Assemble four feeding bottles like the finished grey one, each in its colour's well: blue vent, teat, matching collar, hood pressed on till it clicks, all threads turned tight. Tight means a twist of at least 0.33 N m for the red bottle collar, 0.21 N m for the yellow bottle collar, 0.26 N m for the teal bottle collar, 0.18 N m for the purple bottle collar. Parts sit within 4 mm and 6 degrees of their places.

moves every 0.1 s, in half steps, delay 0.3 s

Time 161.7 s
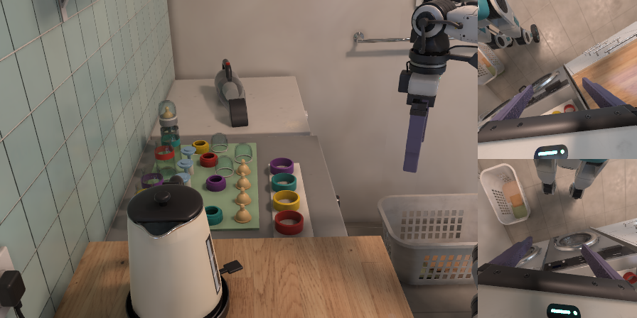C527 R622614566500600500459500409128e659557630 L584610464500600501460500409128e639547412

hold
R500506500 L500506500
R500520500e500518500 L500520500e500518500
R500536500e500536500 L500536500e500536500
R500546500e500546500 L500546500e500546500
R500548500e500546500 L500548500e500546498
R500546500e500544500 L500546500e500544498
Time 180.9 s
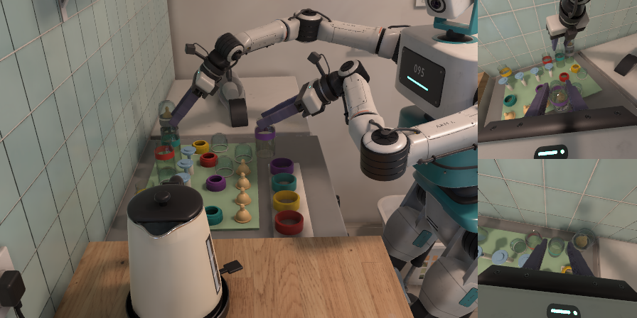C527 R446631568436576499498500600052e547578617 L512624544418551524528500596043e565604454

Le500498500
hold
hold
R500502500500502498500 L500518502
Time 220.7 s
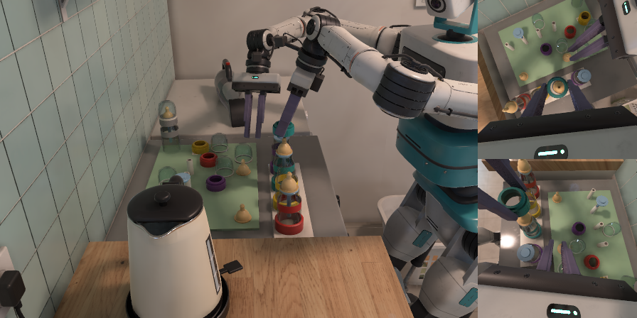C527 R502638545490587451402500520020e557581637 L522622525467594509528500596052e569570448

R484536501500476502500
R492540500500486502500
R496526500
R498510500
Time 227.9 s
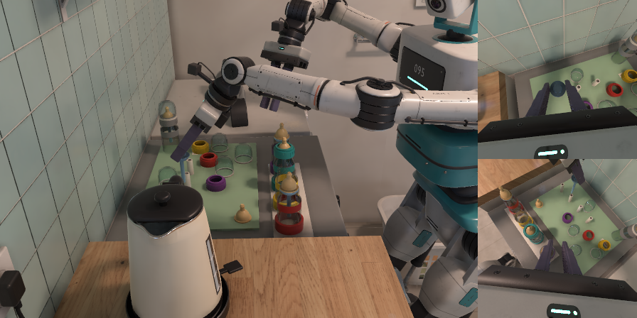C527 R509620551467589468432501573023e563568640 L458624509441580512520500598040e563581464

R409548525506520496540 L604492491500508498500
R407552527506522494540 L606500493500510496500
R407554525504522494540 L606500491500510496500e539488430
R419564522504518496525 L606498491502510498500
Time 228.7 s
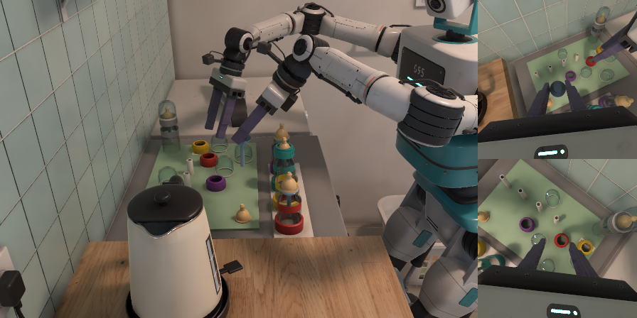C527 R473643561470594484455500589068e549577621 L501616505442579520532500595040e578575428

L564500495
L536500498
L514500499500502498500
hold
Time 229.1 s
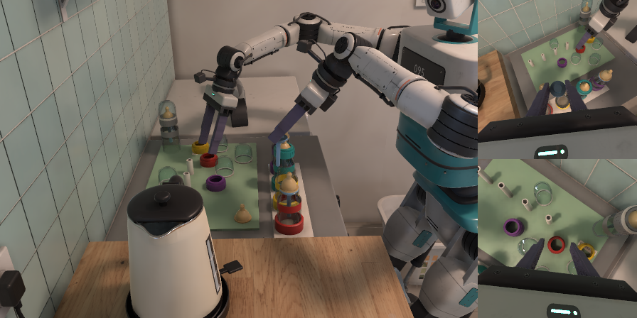C527 R470652562469594485457500590068e548581619 L518616504443579523537500593040e584575421

L498502500
hold
hold
R500516500
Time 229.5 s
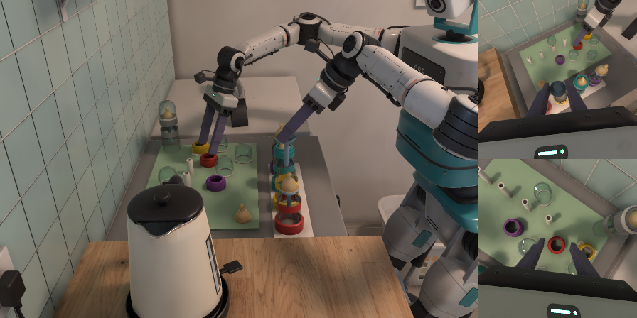C527 R470652562469594485457500590068e548581620 L521616504444580523538500592040e586575419

R500532500
R500540500
R498540500 L500502500
R500530500 L502516500
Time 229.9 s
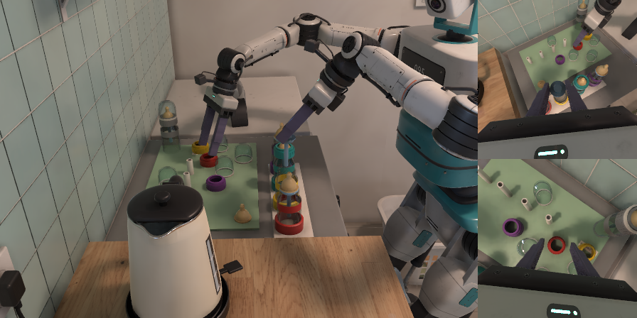C527 R470655562469594485457500590068e548583620 L521616504444580523538500592040e586575419

R500520500500500500479 L502534500
R500510500 L502548500e500516496
L502556500e500518496
L500554502
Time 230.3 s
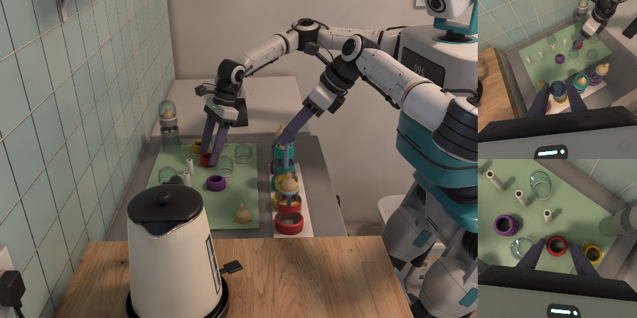C527 R470662562469594485457500590068e547586619 L521620504444580523538500592040e586577419

L500548502
L500538500
L500530498
L500520500
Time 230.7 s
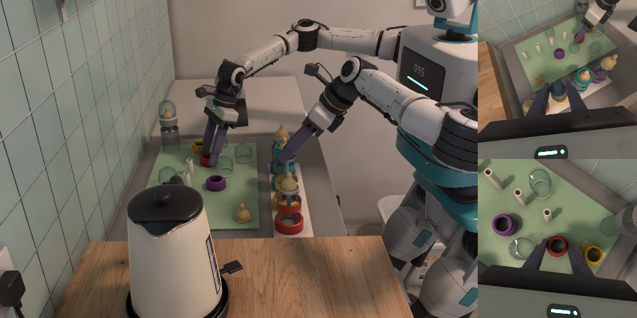C527 R470662562469594485457500590053e547586619 L521631504444580523538500592040e585582418

R500498500500500500490 L500514500500500500518
R500486500 L502508500
R500470498
R500450498 L500500500
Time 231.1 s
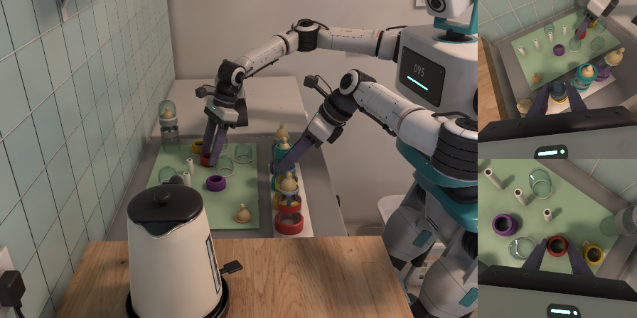C527 R470662562469594485457500590053e547586619 L521636504444580523538500592040e585584418

R502434496e504464498
R513424483500498500500
R524422465502496500500
R537438442502494500500
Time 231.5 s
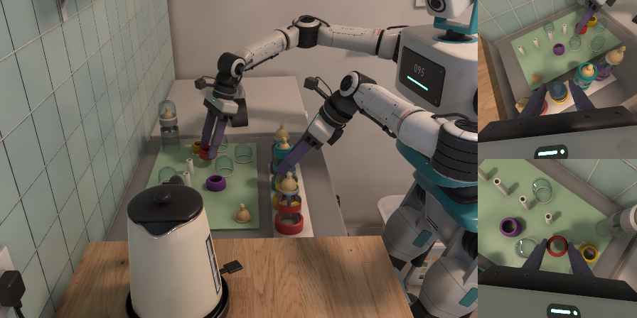C527 R470652561469594485457500590053e548581619 L521637504444580523538500592058e585585418

R546456424500494498500 L500496500
R552470417500492498500 L500482500
R554476415500492500500 L500462496
R556478415500492500500 L499440476
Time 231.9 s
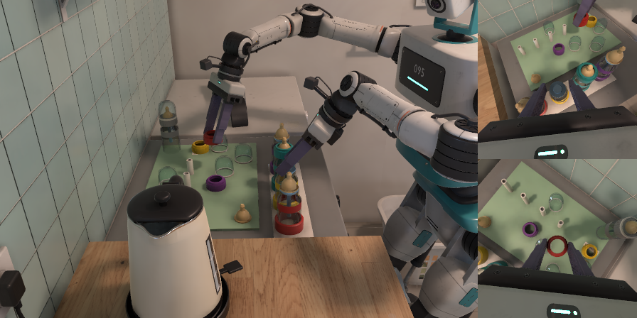C527 R477639550470594485454499589053e548573616 L521637504444580523538500592058e585585418

R554476415498492500500 L498432452
R554478415498492500500e498476454 L496450424500502498500e556484457
R554478417500492498500 L495478402498504498500e569500448
R554478417500492498500 L495496392498504498500
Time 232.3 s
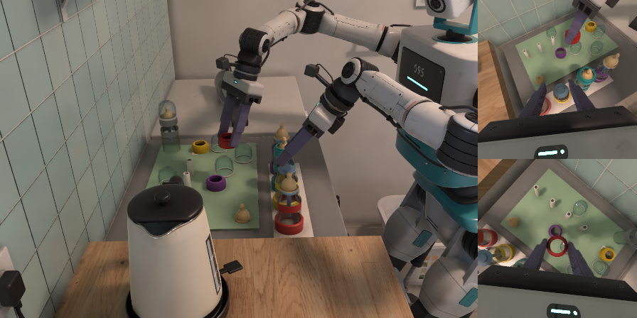C527 R489633531470594483448499586053e547569607 L521625499444580523538500592058e589580415

R554478415500490500500 L492502390
R554478415500490500500 L492504390500502498500
R554476415498492500500 L494504390500504498500
R556478415498492500500 L494504390498504498500
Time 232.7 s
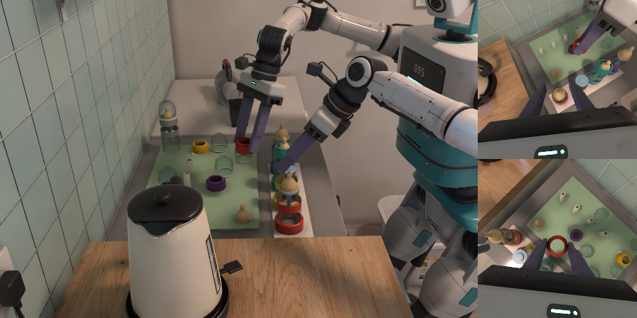C527 R501628512472594481443499582053e547564595 L520622476446581524541500591058e605582404

R554478417500492500500 L495504396
R554478417500492500500 L496502414498502498500
R552480419498492500500 L497502438
R537496440498494500500 L498502468
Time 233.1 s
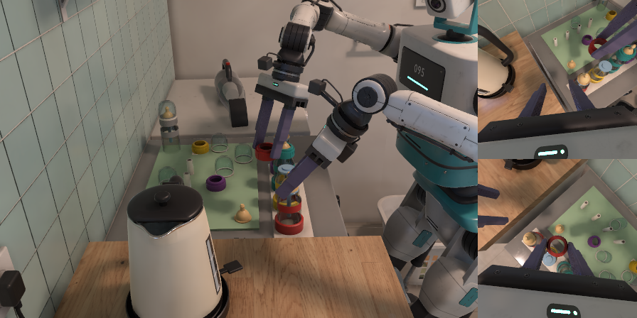C527 R513623494473594479438500578053e549561581 L518623452447581525543500590058e617586399

R522512465
R509512486500498500500 L498500500
R502506496
hold
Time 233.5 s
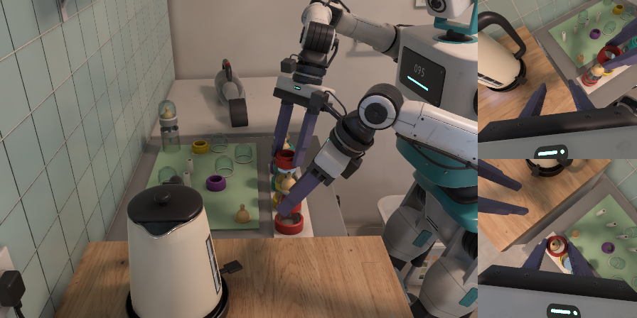C527 R522622480474594478435500576052e552561569 L518623444448582525544500590058e620587398

hold
R500518500
R500536500
R500546500
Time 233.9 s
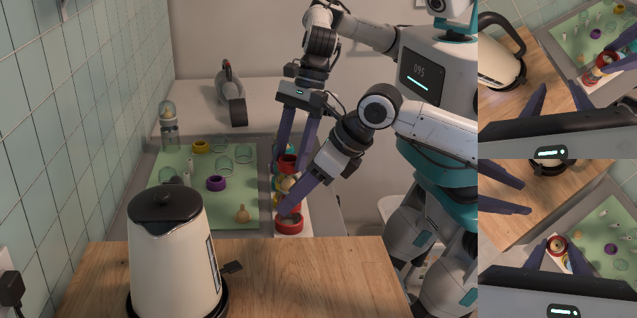C527 R522623480474594478434500575053e552561569 L518623444448582525543500590058e620587398

R500546500
R500542500
R500534500
R500524500
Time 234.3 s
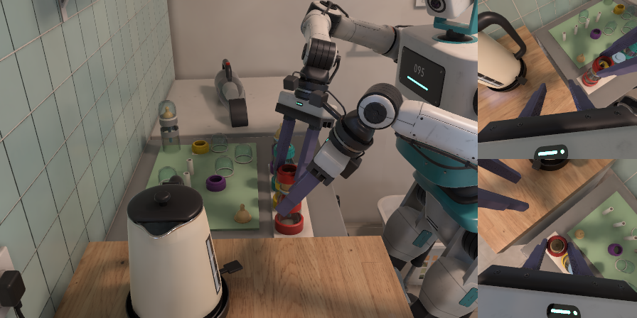C527 R522632480474594478434500575053e551565569 L518623444448582525543500590058e620587398

R500514500500500500515
R500508500
hold
hold
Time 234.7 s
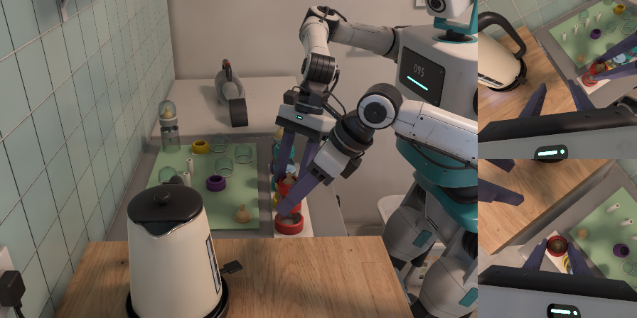C527 R522638480474594478434500575053e550568569 L518623444448582525543500590058e620587398

hold
hold
R500496500 L498500502500502500500
R500480500 L495504512500508500500
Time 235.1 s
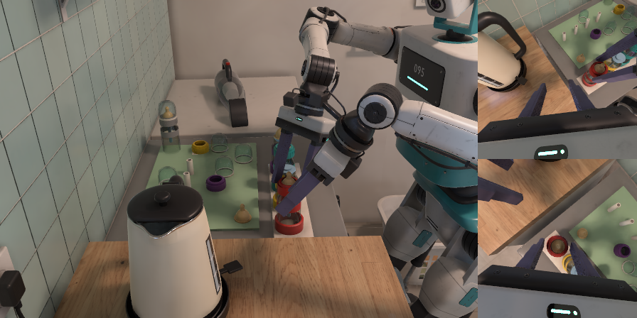C527 R522638480474594478434500575068e550568569 L518623444448582525543500590058e620587398

R498460502 L489512525500514498500e482496505
R491436510 L480518541498522498500e463494512
R479426523500502500500 L473524555498532498500
R456450546500506500500 L469528564498536498500
R435484565500508500500 L469528564498536498500
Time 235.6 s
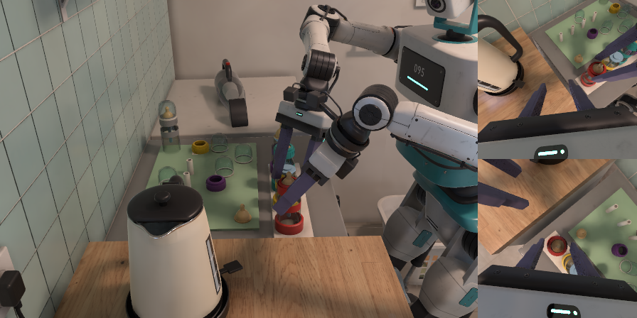C527 R522632480474594478434500575068e551564570 L516625448451582529550500586058e615586400

R428508576500508500500e485506557 L469530564498538498500
R426520578500508500500e487510559 L469530564498538498468
R428524576500508500500 L469530564498536498500
R428526576500508500500 L469528564498536498500
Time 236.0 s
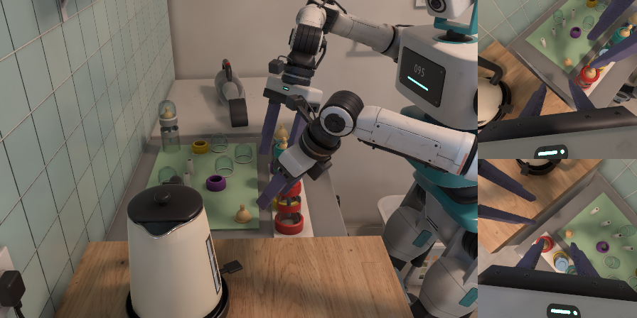C527 R511624491473594479438500578068e549563579 L510631461462584539572500570058e601588406

R428524578500508500500 L469530562496538498500
R428524578500508500500 L469528562496538500500
R428530576500508500500 L469528562496536500500
R433540569500508502500 L471530558496534500500
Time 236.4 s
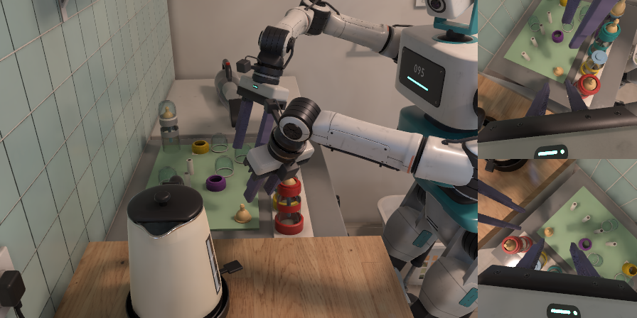C527 R497628506472594480442500581068e547566588 L504637474474585546587499549030e590590413

R449562555500506502500 L478532545498528500500
R466582536 L485530529498518500500
R483578517502502500500 L493518510
R496558504 L498506502
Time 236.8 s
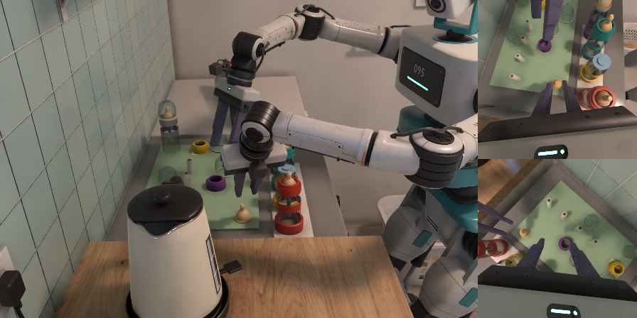C527 R480637524471594482447500585068e544574597 L497644489490586549598499520026e573593432

R500528500 L500500498500500502500
R500508500 L500500500
hold
hold
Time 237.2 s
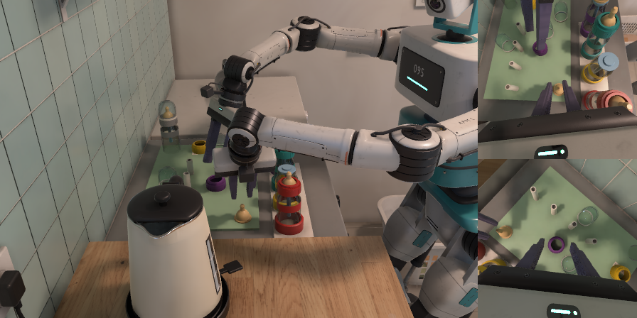C527 R477651528471594483448500585068e543580597 L495648491493587549599500515026e572594435

R500516498 L500514498
R500532498 L500528500
R498542500 L500536500
R498538500 L500534500
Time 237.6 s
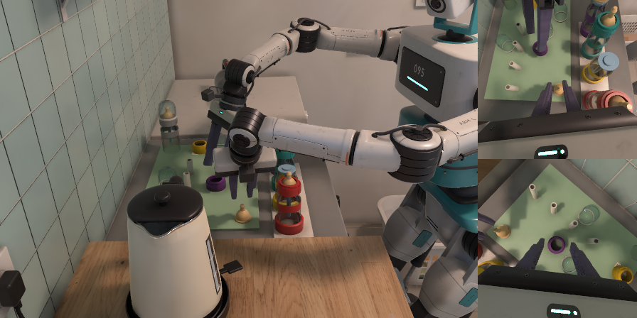C527 R477652528471594483448500585068e543581597 L495648491492587549599500515026e572595435

R500530498498500500500 L500526500
R500520500 L500518500
hold
hold
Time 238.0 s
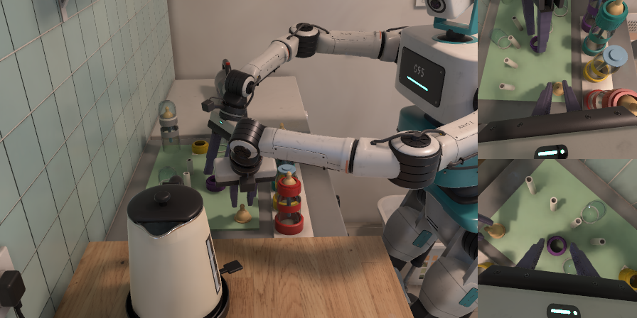C527 R477661527471594483448500585068e543585597 L495655491493587549599500515026e572598435

hold
R500500500500500500479 L500500500500500500481
hold
hold
hold
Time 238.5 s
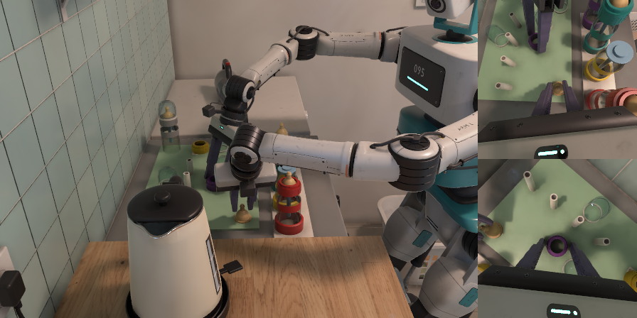C527 R477662527471594482448500585068e543586597 L495657491493587549599500515026e572599435

hold
hold
R500492500 L500492500500498500497
R500480500 L500478500
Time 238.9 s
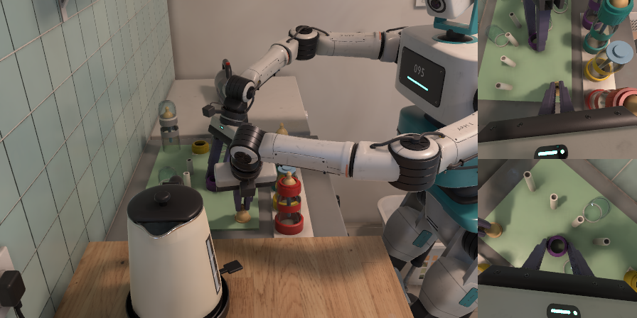C527 R477662528471594482448500585053e543586597 L495657491493587549599500515009e572599435

R504460500500500500490 L502458500500498500500
R510442503 L508440504500496500500
R525430511500502500500e509452526 L518428509500486500500
R545426520500504500500 L531426516500476500500e528458459
R561428527502504500500 L539434520500468500500
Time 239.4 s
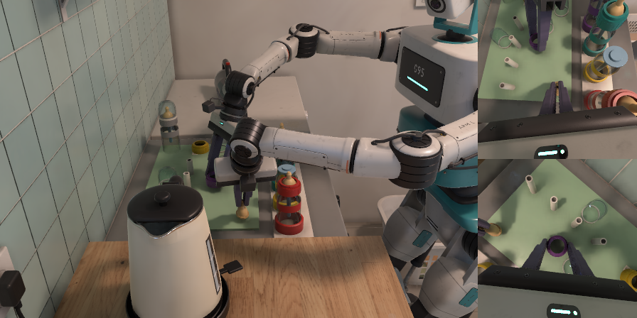C527 R477656528471594482448500585054e543582599 L496650491492587549599500516007e573595433

R574438532500504498500 L545446524502464500500
R580446536500506498500 L545456524502464500500
R580446536502506498500 L545458524502464498500
R580446536502506498500 L545456524502464498500
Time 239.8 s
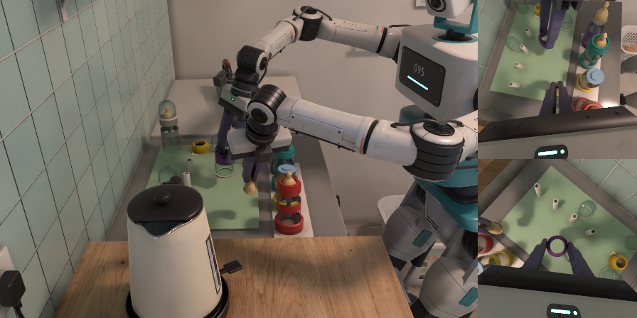C527 R488641532469594483450499587053e547570610 L503635495482587546593501536007e580586424

R582448536500506498500 L545456522500464498500
R582448536500506498500 L547462522500464498500
R582448536502506498500e538468542 L547470520500462500500
R568468531e532476532 L537492516500470500500e510472499
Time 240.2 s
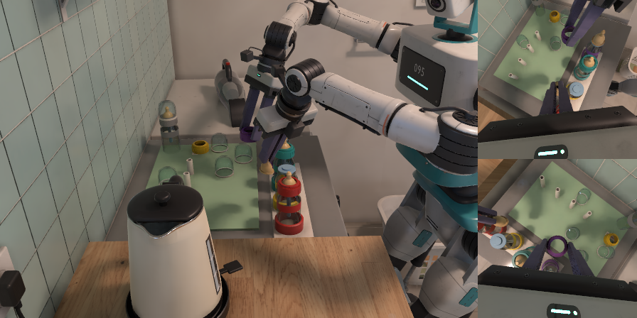C527 R503630539469594484454500589053e552564619 L511627499471586541582500557007e584581419

R545502520502502498500 L523524511502484498500
R522520509500502496500 L508534506502494498500
R506514502 L502522500
hold
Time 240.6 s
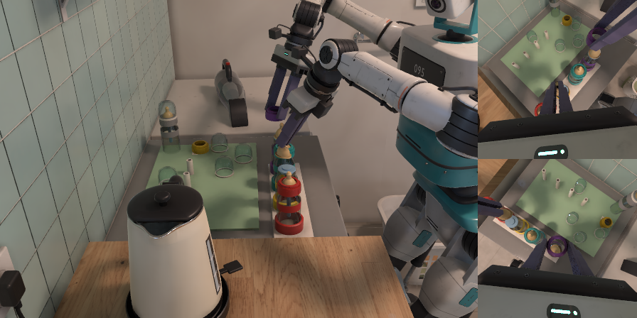C527 R521620547468594485457499590053e561558630 L522621504461586531564501577007e587574419

hold
hold
R500520502
R500538502 L500500500500498500500
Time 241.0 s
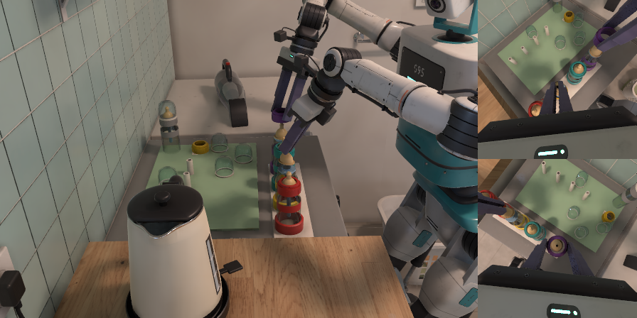C527 R523623548469594486458500591053e561559631 L522625504461586531562500578007e587575418

R500546502500500502500
R500546500 L500502500
R500542500 L500510500
R498536500 L498518500
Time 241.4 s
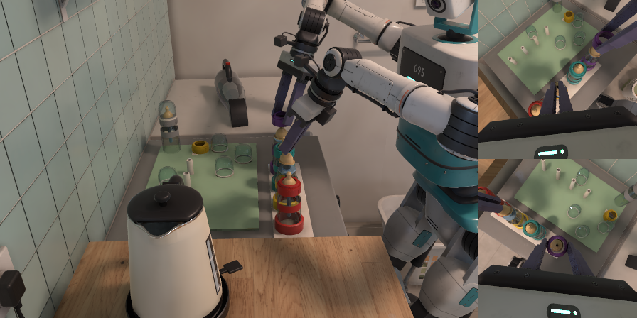C527 R523628548469594486458500591053e559562631 L522625504461586531562500579007e587575418

R498526500 L498520500
R500516500500500500514 L500516500500500500519
hold
R500502500
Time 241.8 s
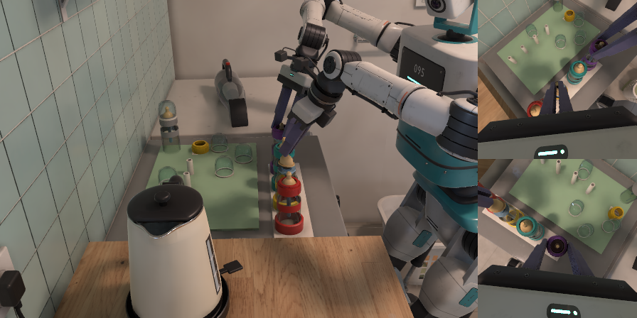C527 R523637548469594486458500591053e558565631 L522628504461586531562500579007e586577418

hold
hold
R500500500
R500496500 L500498500
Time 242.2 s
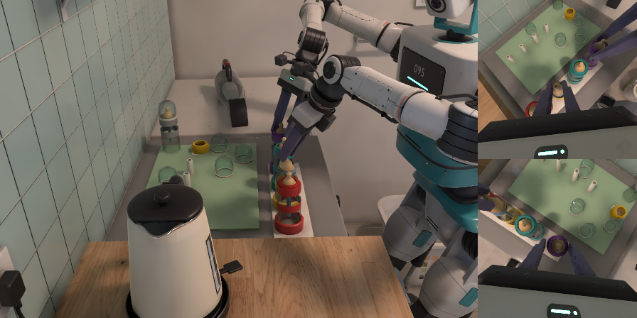C527 R523638548469594486458500591067e558566631 L522629504461586531562500579026e586577418

R500482500 L500484500
R498462502e510480501 L500466498
R488438507500502500500e514472503 L499444490
R473426515500504500500e514476505 L499434476500498500500
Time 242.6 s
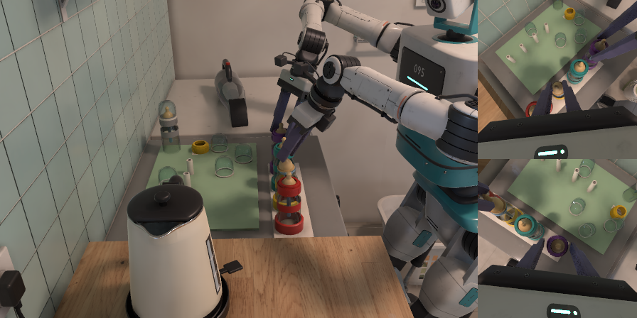C527 R523638548469594486458500591067e558565631 L522629504461587531562500579026e587576418

R445454531500510500500e508494508 L495448448500494502500
R422496546500514500500e503510510 L494474420502492502500
R411522553500516500500 L493498406502490502500
R411530553500516500500 L493514404502490504500
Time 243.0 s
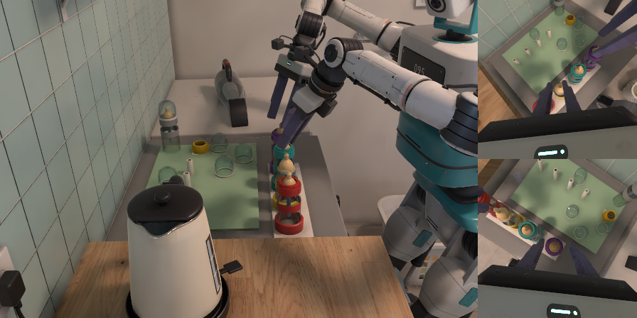C527 R518624550468594486460500592067e561561632 L522617500460586531561500579026e590572416

R411534553500516500500 L493518404502490504500
R410534551500516502500 L493518404502490502500
R410534551500516502500 L493518404502490502500e555518471
R410534551502516502500 L495516404500490504500e559514473
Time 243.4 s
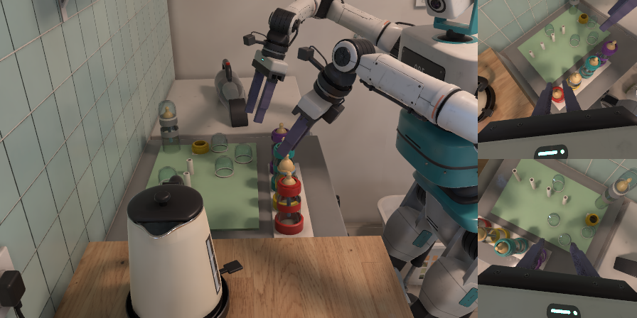C527 R499629562468594490472500596067e559566633 L520617480455585529555500584026e603578406

R411534553502516502500 L495516404500490504500
R410534551500516502500 L493518408502490504500
R416544546500514502500 L494514426502492502500
R428554540500512502500 L495508448500494502500
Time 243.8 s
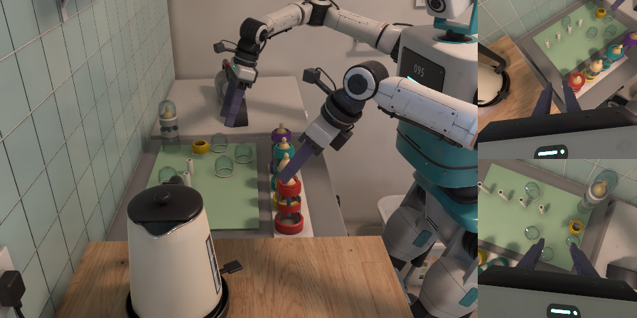C527 R480636573467594495483500599067e555571629 L519620458451583527549500587026e615582400

R451556526500508502500 L499504476
R477550511500504504500 L500502492
R494530502500502504500
hold
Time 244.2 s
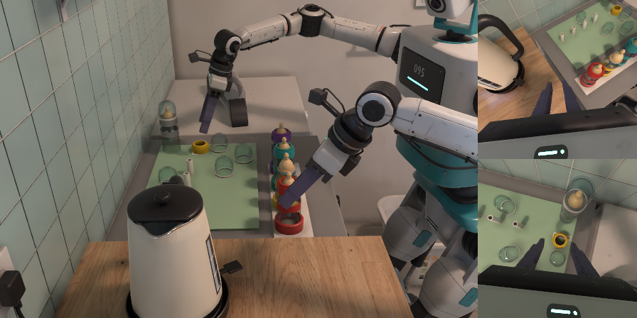C527 R463647583467594498493500600067e550579623 L518623444448582525544500590026e621585398

hold
hold
R498516498
R498532496
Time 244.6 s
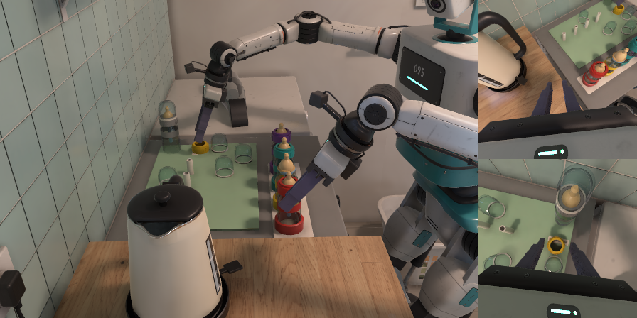C527 R462652584466594498495500600067e549581623 L518623444448582525544500590026e621585398

R500540498
R500536500
R500530500
R500520500
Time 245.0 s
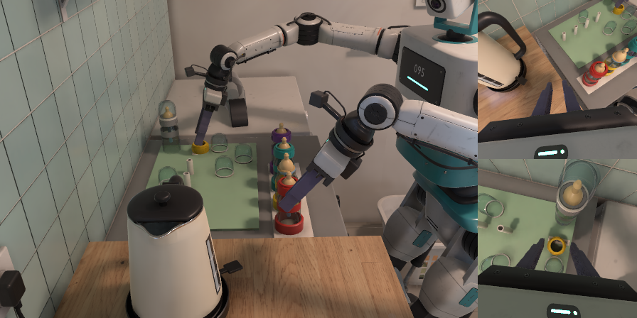C527 R461656584465594498494500600067e549582622 L518623444448582525544500590026e621585398

R500510500
hold
hold
R500500500500500500479
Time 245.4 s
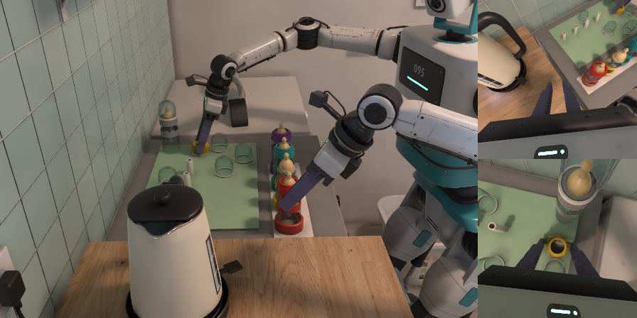C527 R461662584465594498494500600067e548585622 L518623444448582525544500590026e620585398

hold
hold
hold
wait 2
R500492500
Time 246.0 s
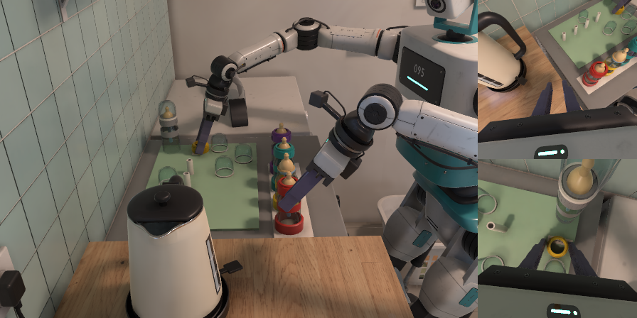C527 R461662584465594498495500600054e548585622 L518623444448582525544500590026e620585398

R500478500
R500458500500500500490e502476500
R500438500e504464498
R506420494e506460500
R513410481500498498500
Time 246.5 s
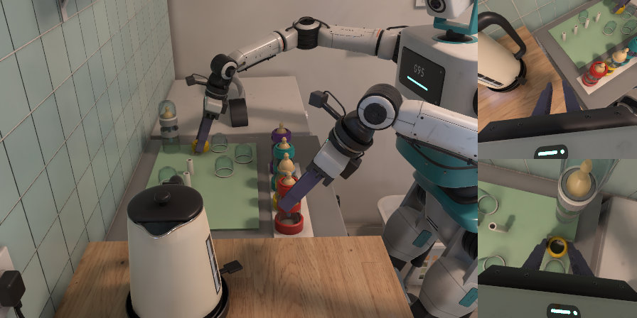C527 R461659584465594498495500600053e549583622 L518623444448582525544500590026e620585398

R528418463500496498500
R545440440502494498500 L500500500
R556462425502492500500
R562476419500492500500
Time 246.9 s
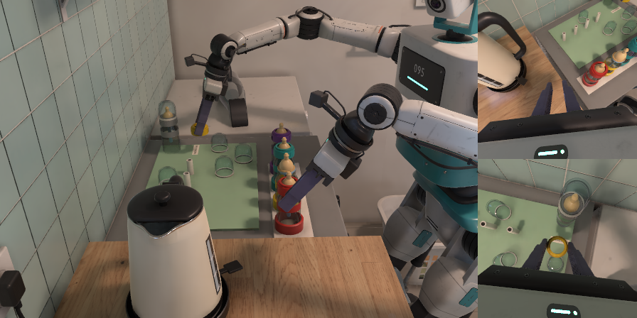C527 R462644582465594498494500600053e550576622 L518623444448582525544500590026e620585398

R564484417498492500500
R564486415500492498500
R564484415500492498500
R564484415500492498500e498474466
